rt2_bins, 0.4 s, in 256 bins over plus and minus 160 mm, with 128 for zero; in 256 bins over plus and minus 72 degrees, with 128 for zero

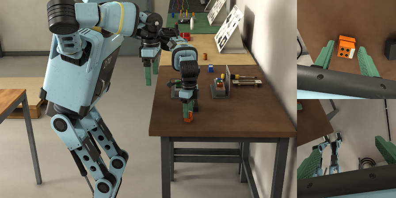R 380 -322 278, 0 0 -100, 0 -100 0, 110. L 493 -118 38, 0 0 -100, 23 97 0, 48. Base. Camera 681 -1599 758, -22 89 -40, 97 23 -3

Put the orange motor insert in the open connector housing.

0 128 128 128 128 128 128 0 128 128 128 128 128 128 254 128 128 128
